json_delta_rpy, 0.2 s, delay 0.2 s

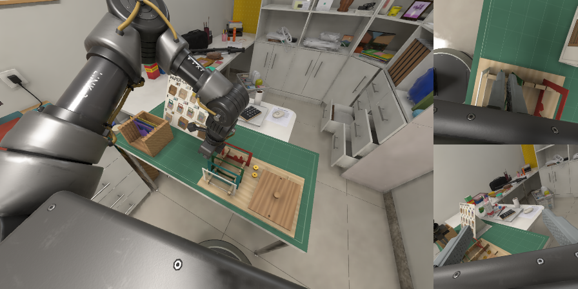R 413 -438 383, 83 55 -7, 54 -83 -15, 110. L 448 173 170, 6 30 -95, 98 -19 0, 6. Base. Head 18 49. Camera 124 24 644, 62 20 -76, 31 -95 0

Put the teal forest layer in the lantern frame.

{"right": {"position": {"x": 0.0, "y": -0.4, "z": -0.1}}, "left": {"position": {"x": -0.7, "y": -2.1, "z": -0.9}, "grip": 0.07}}
